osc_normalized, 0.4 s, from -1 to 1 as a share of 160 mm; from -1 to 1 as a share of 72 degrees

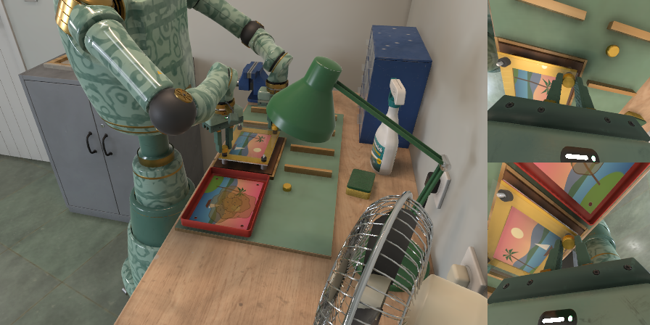R 278 -80 966, -1 1 -100, -63 -77 0, 24. L 401 92 965, 0 0 -100, 100 2 0, 24. Base. Camera 584 -968 1534, -22 80 -56, 97 26 -1

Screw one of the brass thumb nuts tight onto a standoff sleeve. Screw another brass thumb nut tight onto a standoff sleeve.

[0.001, 0.002, 0.006, -0.001, 0.001, 0.253, 0.39, -0.005, -0.002, -0.001, -0.003, -0.003, 0.256, 0.39, 0.000, 0.000, 0.000]
